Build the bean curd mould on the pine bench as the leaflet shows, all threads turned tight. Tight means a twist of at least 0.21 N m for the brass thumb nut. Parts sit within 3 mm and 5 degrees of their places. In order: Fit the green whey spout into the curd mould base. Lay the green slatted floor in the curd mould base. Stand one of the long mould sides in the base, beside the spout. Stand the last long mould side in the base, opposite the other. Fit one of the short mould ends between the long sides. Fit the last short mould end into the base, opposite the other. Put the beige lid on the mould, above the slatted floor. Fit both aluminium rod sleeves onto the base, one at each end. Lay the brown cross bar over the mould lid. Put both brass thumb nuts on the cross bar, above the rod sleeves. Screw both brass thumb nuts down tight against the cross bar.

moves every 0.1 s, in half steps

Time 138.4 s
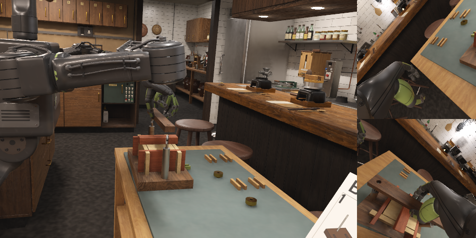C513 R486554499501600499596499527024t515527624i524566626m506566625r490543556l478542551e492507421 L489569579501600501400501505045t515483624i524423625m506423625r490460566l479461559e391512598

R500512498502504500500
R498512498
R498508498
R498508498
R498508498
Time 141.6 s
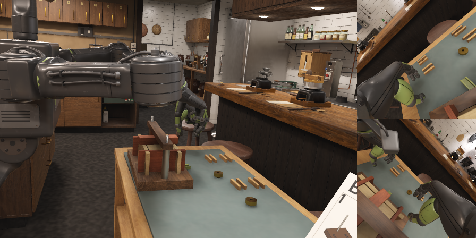C513 R514560479500600500586500550045t515517624i524577626m507577626r490541563l478540557e489514391 L517577531500600500403500475044t515482624i524424625m506423625r490460566l479461559e435510578

R594532425502466500500r500500502 L558516397500480498500e589514402
R592532425502466500500r500500502 L555518399500480500500e578518396
R594530425500466498500l501500501 L555516399500480500500e572520385
R594528427500466498500r500499501 L556514397500480498500
R594530427500466498500 L555516399500482498500
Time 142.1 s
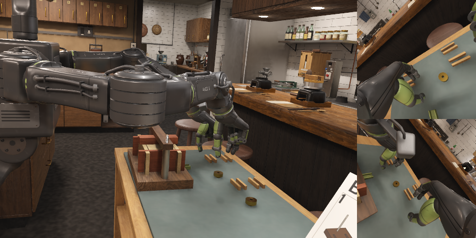C513 R540569459500600501567499574045t515517624i524577626m507576626r490541566l479540559e483521376 L533582503500600501410500457044t515482624i524424625m506423625r490460566l479461559e456514549

R591536431500468498500l500499501 L550516410500486498500
R584544436500470498500 L541516425498488498500
R559560454500476498500 L522520459498492498500
R534572475500484498500 L506524489e502558476
R514560490498492498500 L497514504e498550498
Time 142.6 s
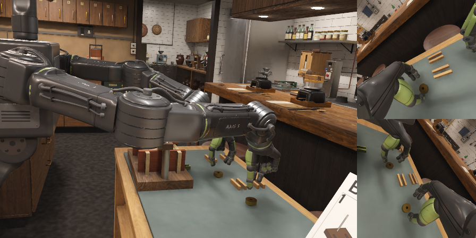C513 R558585446500600502551498586045t515517624i524577626m507576626r490540566l478539560e484530381 L541588490500600500413500450044t515482624i524424625m506423625r490460566l479461559e461525528

R502536498
R498514502
hold
hold
hold
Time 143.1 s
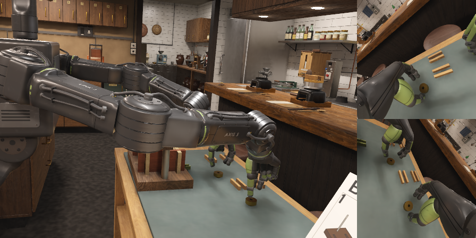C513 R558588446501600501550498586045t515517624i524577626m507576626r490540566l478539560e484533382 L541588490500600500413500451044t515482624i524424625m506423625r490460566l479461559e461527528

hold
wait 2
R496496501
R495494505 L495498505
hold
hold
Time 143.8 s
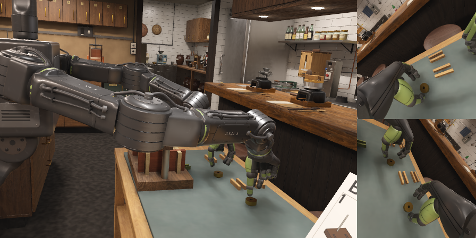C513 R558588447501600501550498586045t515517624i524577626m507576626r490540566l478539560e485533382 L540588490500600500413500451044t515482624i524424625m506423625r490460566l479461559e461527529

R496498501
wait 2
R496504501 L496502501
R496510501 L496510501e501518492
R496520501500498500500 L496520501e499530492
R496526501 L496528501500498498500e498538490
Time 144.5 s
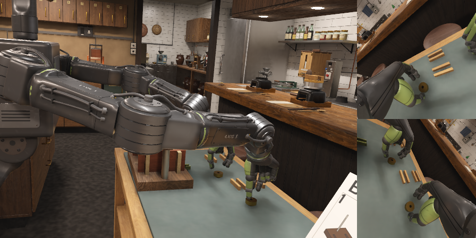C513 R558591447501600501550498587045t515517624i524577626m507576626r490540566l478539560e484534382 L540591490500600500413500450044t515482624i524424625m506423625r490460566l479461559e460530529

R496528501 L498528502e496534489
R498524502500500498500 L498524502e498528488
R498516502 L498516500500500500500e498516488
R496508501 L496508499e499510490
R496502501 L496502501
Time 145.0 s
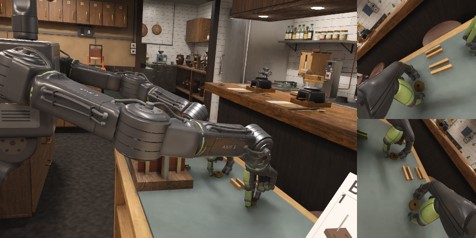C513 R558597447501600502550498587045t515517624i524577626m507576626r490540566l478539560e484537383 L540597490501600500414501450044t515482624i524424625m506423625r490460566l479461559e460536527

hold
hold
R498496502
Rt500505500i500495500m500495500 Lt500496500i500505500m500504500
Ri500494500m500494500 Lt500495500
Rt500505500i500494500m500494500 Li500505500m500504500
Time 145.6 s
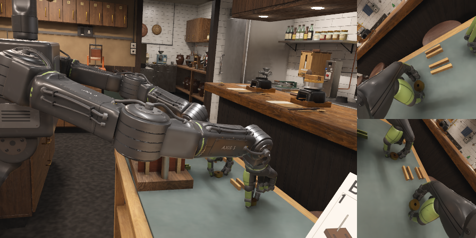C513 R558597447501600502550498587036t515521624i524572626m506572626r490540566l478539560e484537383 L540597491501600500414501450036t515479624i524428625m506427625r490460566l479461559e459537528

Rt500505500i500494500m500494500 Lt500496500i500505500m501504500
Rt500504500i500494500m500494500 Lt500496500i500505500m501504500
Rt500504500i500494500m500494500 Li500505500m500504500
Rt500500499i500494500m500499500 Lt500496500i500505500m500504500
Rt500503499i500498499m500498499 Lt500501500i500501500m500504500
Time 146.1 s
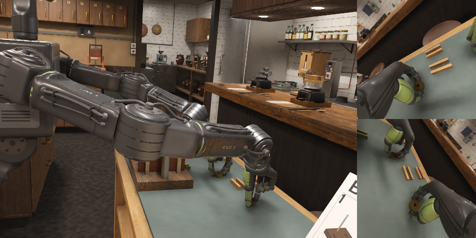C513 R558597447501600502549498587028t515523624i524565626m507566626r490540566l478539560e484537383 L540597491501600500414501450027t515475625i524434626m506432625r490460566l479461559e459537528

Rt501509498i499497499m500496498r500500499l501501499 Li500499500m500504500
Rt501513498i499497499m500495498r500500497l501500497 Lt500498500i500502500m499500500
Ri499496499 Lt500491498i499505499m500501499r500500499l500500499
Ri499495499m499495498r500500497l501500497 Lt501486497i499507498m500503498r500500497l501500497
R498494502t501510498m499494498r500500497l501500497 L498496502t501491498i499505499m500503499
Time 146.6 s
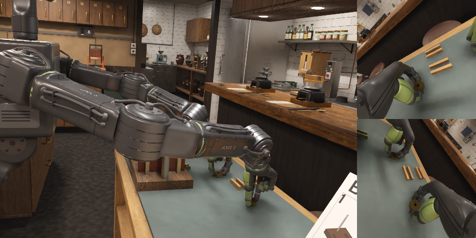C513 R558597447501600502550498587025t515525624i524565626m506566625r490540562l479539556e484537383 L540597491501600500414501450025t515474624i524435625m506434625r490460564l479461558e459537528

R496482501 L498482502t501491498i499506498m500504499r500500497l501499497
R493464503500498500500r500500497l500500498 L496460501t501490498r500500497l501499497
R474442508500488500500 L487430506500496500500
R449426515498474500500t500511497r500501497l500501498e493468477 L476404515500490500500t501489498r500500497l500500498
R426422521498458500500t501512497i500494498m500494498l500501498e493468477 L451400529500478500500t502488497i499507498m500504498r500500497l500500498
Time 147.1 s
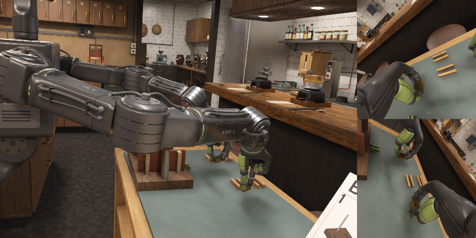C513 R551584449502600501538498593025t515525624i523565626m506566625r490540558l479540553e483532379 L537581492501600501416501445025t515474624i524435625m506434625r490460560l479460554e460530532

R411428527500448500500t501514497i499493498m500493498e496476483 L429408542500464500500t502486497m500505498l500500498
R406436531500444500500r499501498l500501499e498482490 L411426552500456502500i499508498m500506498r500499497l500499498
R408438531500442502500i499493498m500492497l500501499 L405438557500452502500e486464555
R411438529500442502500r500501499e503492505 L400446560500448502500e484440552
R413438529500442502500t501514496r500502499l500501499e508486511 L400448562500448502500r499499499l500499499e479416549
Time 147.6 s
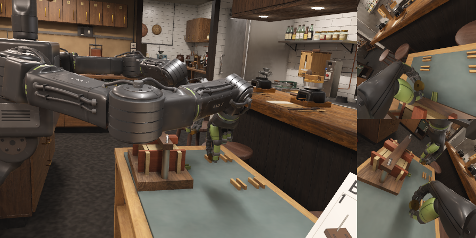C513 R527568456502600501487499599025t515525624i524565625m506565625r490541556l478541551e482527376 L513564506501600500446501416025t515474624i524435625m506434625r491459557l479459551e457518547

R413440529500442502500e512482516 L398448562502448502500e473408543
R411436529500442500500e513480522 L398446562502448502500e466402535
R408436531500442500500e514480526 L398448562500448502500e457396532
R408436531500444502500e516480531 L398450560500452502500e447396531
R415456528500452502500e514486530 L409468553500458502500e448416525
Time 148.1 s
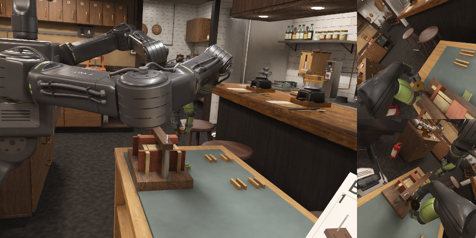C513 R503552463502600501439500579025t515525624i524565625m506565625r490543556l478542551e485521381 L487551522502600501488501401025t515474624i524435625m506434625r490458556l478458551e446492558

R430480524500464502500 L425490545500468502500e455440518
R457504516500480502500 L453512527499480504500e473462504
R483518508 L480522511e491476493
R496518501500498500500 L496516501e501490490
hold
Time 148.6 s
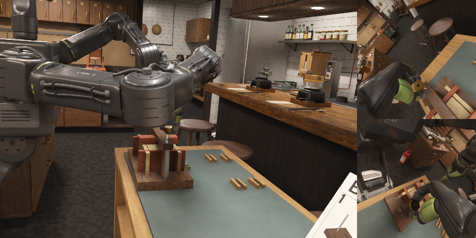C513 R496554466501600501429500570025t515525624i524565625m506565625r490543556l478542551e486522384 L479554526500600501500501400025t515474624i524435625m506434625r490458556l478458551e439482560

L498500500
hold
hold
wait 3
R498498500 L498498500
R500498498 L498498500
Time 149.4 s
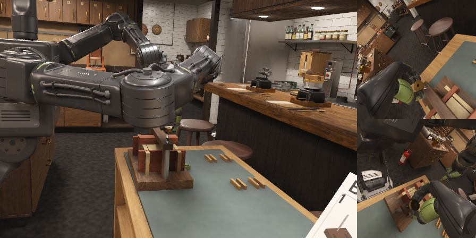C513 R496554466501600501429500570025t515525624i524565625m506565625r490543556l478542551e486522383 L479554526500600500500500400025t515474624i524435625m506434625r490458556l478458551e439482560

L498498500
R498498500
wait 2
R496498501 L498500502500500498500
R493500503 L498504502499500496500e498494498
R491504503 L498508502499500496500e497490495
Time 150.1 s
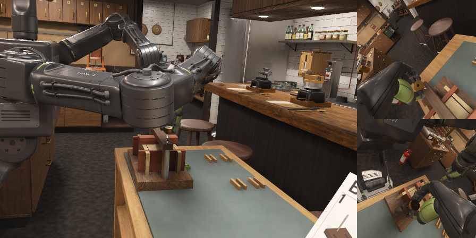C513 R496555466501600501429500570025t515525624i524565625m506565625r490543556l478542551e486522383 L480555526501600500500500400025t515474624i524435625m506434625r490458556l478458551e439482559

R492504501 L498506502e497488491
R494504501 L498506502e499494492
R496506501 L498508502t503486496r500499499e503500496
R496508501 L498508502
R498508502 L498508502
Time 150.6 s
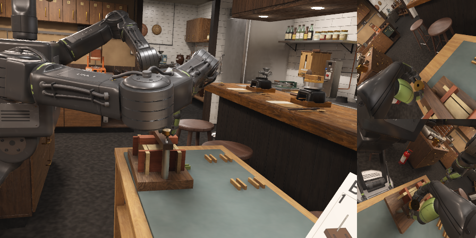C513 R495557466501600501429500570025t515525624i524565625m506565625r490543556l478542551e486523383 L480558527502600500500500400024t516474624i524435625m506434625r490457556l478458551e439480558

R498508500 L498508500
R498508500 L498508500
R498506500 L498508500
R498508500 L498510500
R498508500 L498506502
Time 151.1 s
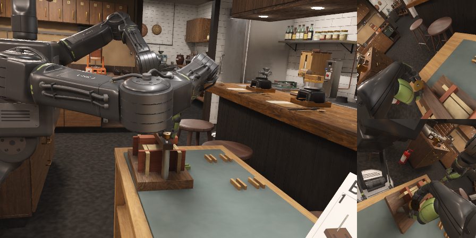C513 R495560466501600501429500570025t515525624i524565625m506565625r490543556l478542551e486525383 L480561527502600500499500400024t516474624i524435625m506434625r490457556l478458551e440482558

R496508501 L498502500
R498496500 L498498500
hold
hold
hold
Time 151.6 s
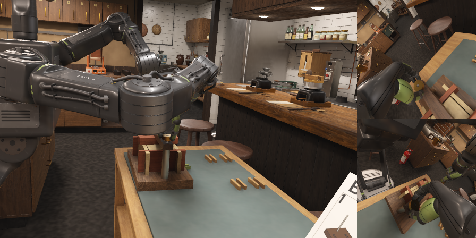C513 R495561466501600501429500570025t515525624i524564625m506565625r490543556l478542551e486525383 L480561527502600500500500400024t516474624i524435625m506434625r490457556l478458551e440482558

hold
hold
R498498502
R500498502502500498500 L500498502
R502500502 L502498502
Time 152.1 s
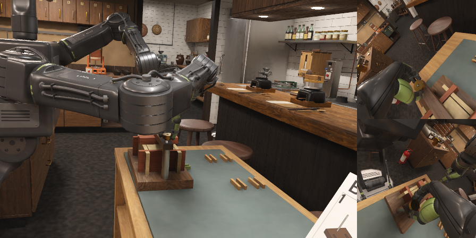C513 R495560466502600502429500570025t515525624i524564625m506565625r490543556l478542551e486525383 L480561527502600500499500400024t516474624i524435625m506434625r490457556l478458551e440482558

R500502502 L502500502500500500500
R500504502
R500504502
Lt501486497
hold
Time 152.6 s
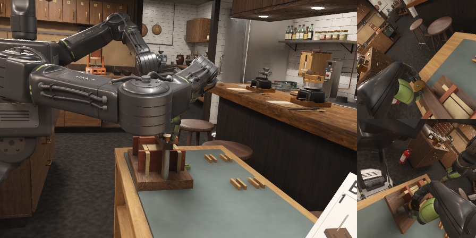C513 R495561466502600502429500570025t515525624i524564625m506565625r490543556l478542551e486526383 L480561527502600500499500400024t515474624i524435625m506434625r490457556l478458551e440482558

hold
R500500500500534500500t500515497 L500500500500532502500
R500500498498568502500 L498500500502564502500t503484496i499508498
R498498498498584502500 L496500499502580500500
R498500498500588500500e468482445 L498500500500584500500e459496546
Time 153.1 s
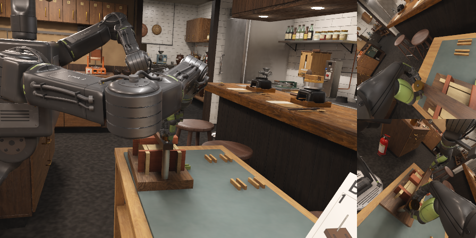C513 R495561466501600501469500595025t514526624i524565625m506566625r490543556l478542551e482525375 L480561527501600501456501410024t515474624i524435625m506434625r490457556l478458551e436482563

R500500498500592500500 L498500500500588502500
R498500498500592500500 L498500500500588500500
R498500500500592500500 L496500499498586500500e436518565
R498500498500592500500 L496500499498584500500
R496500497500592500500 L496500499500584500500
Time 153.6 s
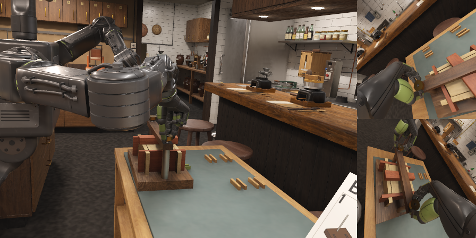C513 R495561466500600501549499587024t514526624i524565625m506566625r490543556l478542551e477520367 L480561527500600500405500469024t516474624i524435626m506434625r490457556l478458551e421485579

R496500497500592500500 L496500499500588500500e434530553
R496500497500590500500i498492498e535502550 L496500499500586500500
R496500497500586500500 L496500499500580500500
R496500499500580500500 L496500499500576500500t500485496i498510497
R494500497498574500500e535490576 L496500499498570500500e482514511
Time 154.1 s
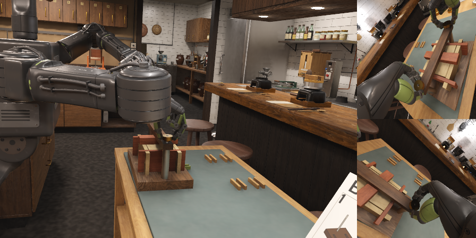C513 R495561466501600502596499527025t514526624i523565625m506566625r490543556l478542551e485520380 L480561527501600501409500542024t516473624i524434626m506434625r490457556l478458551e407491590

R494500497498572500500t502515496e529470575 L496500499498568502500e493552521
R494500499498570502500e523448574 L496500499500568502500e507580523
R494500499498576502500e515428577 L496500501500572500500e518584517
R494500499500584502500e506414584 L496500501500580500500
R494500499500588502500e496414582 L496500501500584500500e544546492
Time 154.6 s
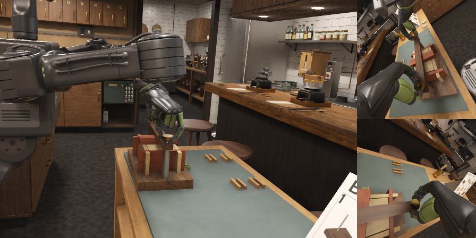C513 R495561466501600501590500457024t514527624i523565626m506567626r490543556l478542551e490505400 L480561527501600500455500589024t515473624i524434626m506433625r490457556l478458551e409507593

R494500501500588502500e488420581 L496500499500586500500
R494500501500588502500e481424576 L496500501500584502500
R494500501500584502500e476430567 L496500501502582502500
R494498501502562502500e479450547 L496500499502560500500
R493498503502528502500t502514496i499491497m500490497 L496500499502528500500t502487496m500508497
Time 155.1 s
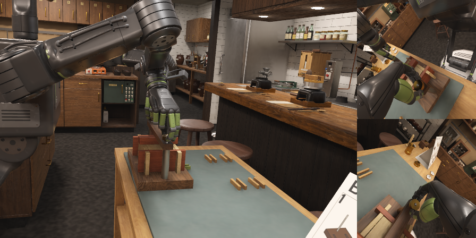C513 R495561466502600501544500410024t514527624i523566626m506567626r490543556l478542551e485486418 L480561527501600500518500598024t515473624i524434626m506433625r490457556l478458551e422512588

hold
hold
R493500503502500502500 Lm500507498
hold
R498498500500500500500
